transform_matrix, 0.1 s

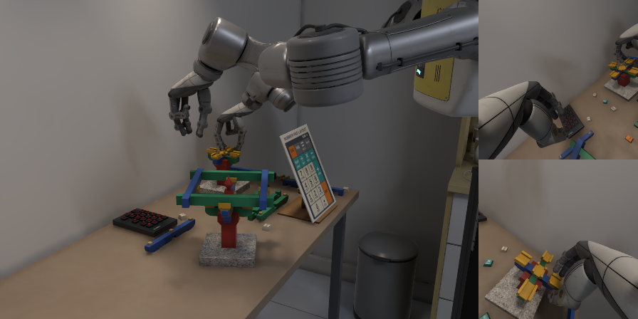R 602 -300 912, 1 1 -100, 90 -44 0, 35, tips 14 25 134, 25 76 135, 7 76 135, -11 44 67. L 675 29 1043, -1 0 -100, -82 57 0, 25, tips 15 -30 134, 26 -71 136, 7 -72 136, -11 -43 71. Base. Camera 540 1076 1288, 2 -96 -29, -100 -2 0
right matrix: 0.443 0.896 0.007 0.602 0.896 -0.443 0.010 -0.300 0.012 0.002 -1.000 0.912; gripper: 0.035; thumb: 0.014 0.025 0.134; index: 0.025 0.076 0.135; middle: 0.007 0.076 0.135; ring: -0.011 0.044 0.067
left matrix: -0.565 -0.825 -0.006 0.675 -0.825 0.565 -0.001 0.029 0.004 0.005 -1.000 1.043; gripper: 0.025; thumb: 0.015 -0.030 0.134; index: 0.026 -0.071 0.136; middle: 0.007 -0.072 0.136; ring: -0.011 -0.043 0.071
base: 0.000 0.000 0.000

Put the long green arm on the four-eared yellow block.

right matrix: 0.443 0.896 0.007 0.602 0.896 -0.443 0.010 -0.300 0.012 0.002 -1.000 0.927; ring: -0.011 0.043 0.070
left thumb: 0.015 -0.029 0.134; middle: 0.007 -0.072 0.135
